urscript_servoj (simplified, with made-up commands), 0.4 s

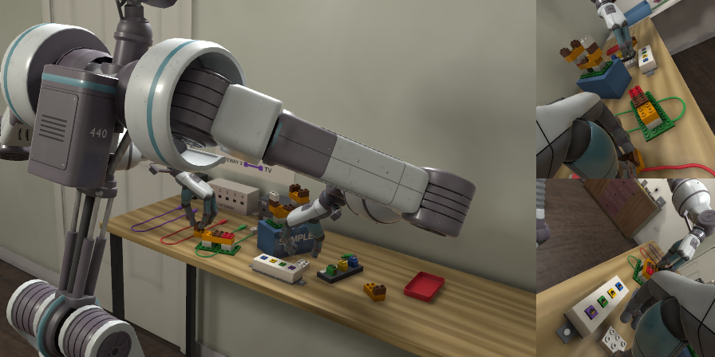R joints 73 54 -83 107 93 -48 -66, 573 -134 848, 21 3 -98, -24 97 -2, 43, tips 21 26 153, 30 90 154, 6 90 154. L joints 41 59 -45 105 85 -54 -44, 568 258 828, 0 -2 -100, -35 94 -2, 11, tips 20 -41 153, 30 -71 155, 5 -74 155. Torso joints 530. Base. Camera -745 -894 1547, 79 53 -31, 57 -82 5
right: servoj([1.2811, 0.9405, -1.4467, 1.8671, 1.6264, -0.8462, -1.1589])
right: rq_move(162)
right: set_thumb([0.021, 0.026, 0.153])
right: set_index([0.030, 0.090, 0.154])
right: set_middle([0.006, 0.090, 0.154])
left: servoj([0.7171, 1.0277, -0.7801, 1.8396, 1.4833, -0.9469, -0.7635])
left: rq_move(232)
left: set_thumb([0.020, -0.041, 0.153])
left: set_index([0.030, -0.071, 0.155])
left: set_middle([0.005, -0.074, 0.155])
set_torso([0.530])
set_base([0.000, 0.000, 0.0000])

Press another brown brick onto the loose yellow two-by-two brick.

right: rq_move(161)
right: set_index([0.030, 0.090, 0.155])
right: set_middle([0.006, 0.089, 0.154])
left: servoj([0.7145, 1.0243, -0.7817, 1.8339, 1.4821, -0.9440, -0.7683])
left: rq_move(255)
left: set_thumb([0.022, -0.057, 0.149])
left: set_index([0.029, -0.061, 0.151])
left: set_middle([0.006, -0.069, 0.153])
